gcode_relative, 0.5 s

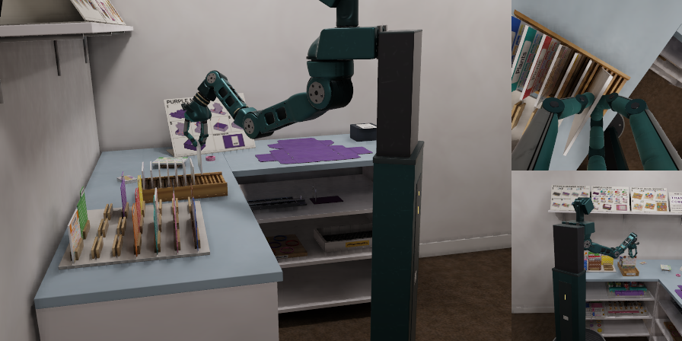R 644 -244 186, 9 -11 -99, -85 -53 -2, 0, tips 0 -12 152, 5 3 148, -5 3 151. Base. Camera -312 1524 603, 37 -89 -26, -93 -37 -4

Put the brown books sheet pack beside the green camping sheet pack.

G91 G1 X-0.1 Y-0.1 Z-48.4 A0.0 B0.0 C0.0 S25.6
